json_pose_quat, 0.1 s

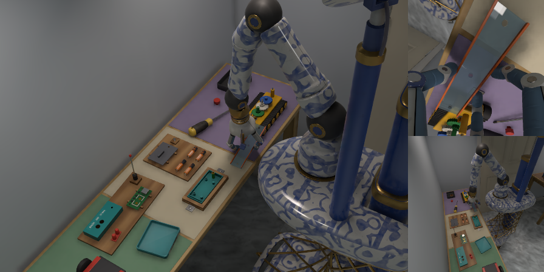R 354 -63 793, 0 -22 -98, 100 2 -1, 51, tips 0 -38 146, 26 18 145, -26 17 145. Base. Camera -288 1042 2102, 42 -57 -70, -84 -55 -6
{"arm": {"position": [0.354, -0.063, 0.793], "rotation": [0.077, 0.694, 0.711, -0.079], "gripper": 0.051, "thumb": [0.000, -0.038, 0.146], "index": [0.026, 0.018, 0.145], "middle": [-0.026, 0.017, 0.145]}, "base": [0.000, 0.000, 0.000]}

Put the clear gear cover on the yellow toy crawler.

{"arm": {"position": [0.354, -0.063, 0.800], "gripper": 0.035, "thumb": [0.000, -0.023, 0.142], "index": [0.021, 0.010, 0.143], "middle": [-0.020, 0.009, 0.143]}}
